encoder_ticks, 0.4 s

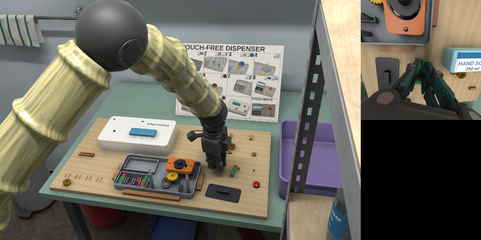R joints 153 40 -30 99 -25 -31 -91, 585 -741 64, 12 -5 -99, 90 -42 13, 14. Torso joints 596. Base. Camera -253 -736 866, 80 10 -59, 6 -99 -8
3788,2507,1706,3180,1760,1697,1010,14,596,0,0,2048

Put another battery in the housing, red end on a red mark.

3796,2356,1692,3277,1890,1676,1243,6,596,0,0,2048
